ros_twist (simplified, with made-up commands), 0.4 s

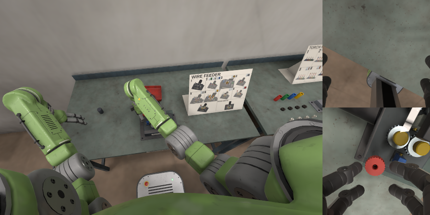R 493 55 133, 0 -1 -100, -91 -42 0, 36, tips 18 -26 147, 18 26 146, -18 25 146, -18 -26 146. L 419 424 218, 0 0 -100, 49 -87 0, 126, tips 18 74 147, 18 -74 147, -18 -74 147, -18 74 147. Base. Head -8 58. Camera 102 -8 830, 52 -8 -85, -14 -99 0

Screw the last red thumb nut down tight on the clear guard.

right_twist: {linear: {x: -0.016, y: -0.018, z: 0.001}, angular: {x: 0.00, y: 0.00, z: 1.40}}
right_gripper: {position: 0.036}
right_thumb: {thumb_x: 0.000, thumb_y: 0.000, thumb_z: 0.000}
right_index: {index_x: 0.000, index_y: 0.000, index_z: 0.000}
right_middle: {middle_x: 0.000, middle_y: 0.000, middle_z: 0.000}
right_ring: {ring_x: 0.000, ring_y: 0.000, ring_z: 0.000}
left_twist: {linear: {x: 0.000, y: 0.000, z: 0.000}, angular: {x: 0.00, y: 0.00, z: 0.00}}
left_gripper: {position: 0.126}
left_thumb: {thumb_x: 0.000, thumb_y: 0.000, thumb_z: 0.000}
left_index: {index_x: 0.000, index_y: 0.000, index_z: 0.000}
left_middle: {middle_x: 0.000, middle_y: 0.000, middle_z: 0.000}
left_ring: {ring_x: 0.000, ring_y: 0.000, ring_z: 0.000}
cmd_vel: {linear: {x: 0.000, y: 0.000}, angular: {z: 0.000}}
head: {pan: 0.00, tilt: 0.00}
